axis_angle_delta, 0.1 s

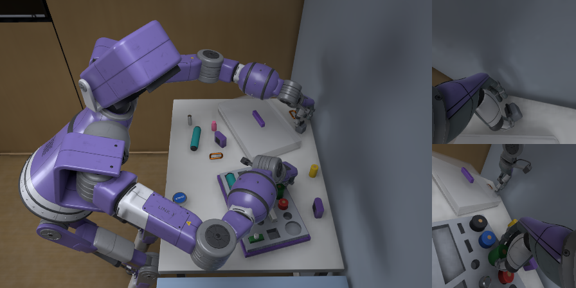R 563 -11 77, 1 -4 -100, 70 71 -2, 29, tips 15 22 125, 24 66 125, 6 66 126, -10 42 56. L 691 312 58, 0 0 -100, -71 -71 0, 46, tips 15 -16 124, 24 -77 126, 6 -77 126, -10 -40 66. Base. Camera 351 -761 1141, 1 66 -75, 100 -1 0

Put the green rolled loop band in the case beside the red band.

right position: 0.0 0.0 -0.4; rotation: 0.38 -0.92 -0.10 0.1; gripper: 1.4; thumb: 0.0 1.2 -0.2; index: -0.1 -0.5 -0.1; middle: 0.0 -0.7 -0.2; ring: 0.0 -0.1 0.0
left position: 0.0 0.0 -0.5; gripper: 4.6; thumb: 0.0 0.0 0.0; ring: 0.0 0.0 -0.1
base: 0.0 0.0 0.0
